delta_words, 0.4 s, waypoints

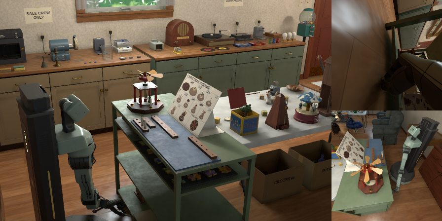R -299 1755 2248, 67 74 -10, 27 -11 96, 1, tips 18 41 148, 21 69 151, 8 54 77, -14 51 69. Base. Camera 1772, 0 38 92, 100 -1 0

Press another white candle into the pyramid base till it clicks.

R right 1 down 2 near 1 tipaway 0 close 1t505510498i501490497m500499504r501500502 B500500500
